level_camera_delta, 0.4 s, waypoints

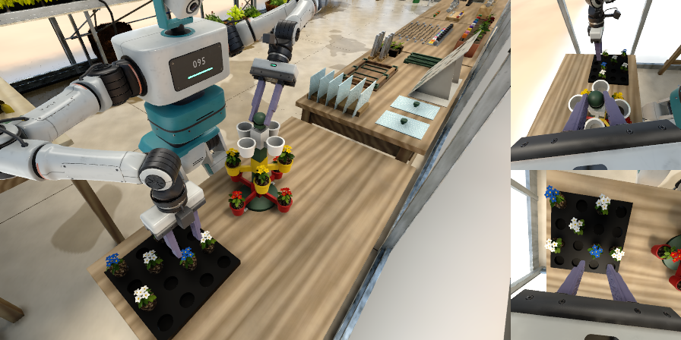R -170 581 339, 0 100 0, 65 0 76, 53. L 14 409 638, -29 71 -64, -91 0 42, 36. Base. Camera 749, 0 69 72, 100 0 0

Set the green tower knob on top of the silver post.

R500500500 L500507500500500500510 B500500500
